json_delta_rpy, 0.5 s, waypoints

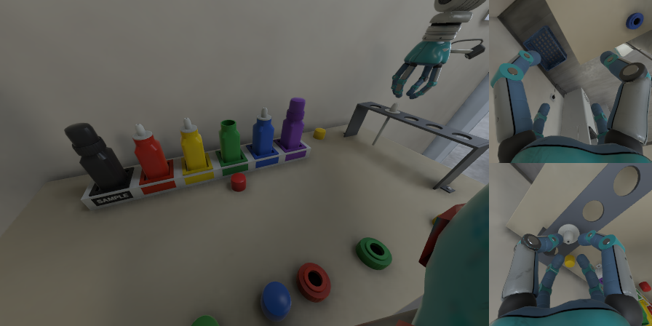R 282 -754 202, 1 -1 -100, 27 96 -1, 31, tips 0 -23 123, 22 0 123, 0 22 123, -22 0 123. L 349 327 326, -1 1 -100, 0 -100 -1, 100, tips 0 57 123, 57 0 123, 0 -57 123, -57 0 123. Base. Head -36 38. Camera 146 -51 340, 64 -46 -62, -59 -81 0

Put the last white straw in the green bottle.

{"right": {"position": {"x": 0.7, "y": 0.0, "z": -11.5}, "rotation": {"roll": -0.2, "pitch": -0.1, "yaw": -0.1}, "thumb": {"thumb_x": 0.0, "thumb_y": 0.2, "thumb_z": 0.0}, "index": {"index_x": -0.1, "index_y": 0.0, "index_z": -0.1}, "middle": {"middle_x": 0.0, "middle_y": 0.5, "middle_z": 0.1}, "ring": {"ring_x": 0.2, "ring_y": 0.0, "ring_z": 0.2}}, "left": {"position": {"x": -0.3, "y": 0.2, "z": 0.1}, "grip": 0.80, "thumb": {"thumb_x": 0.0, "thumb_y": 0.2, "thumb_z": 0.0}, "index": {"index_x": 0.3, "index_y": 0.0, "index_z": -0.5}, "middle": {"middle_x": 0.0, "middle_y": -0.3, "middle_z": -0.5}, "ring": {"ring_x": -0.3, "ring_y": 0.0, "ring_z": -0.5}}, "head": {"pan": 0.0, "tilt": -0.2}}
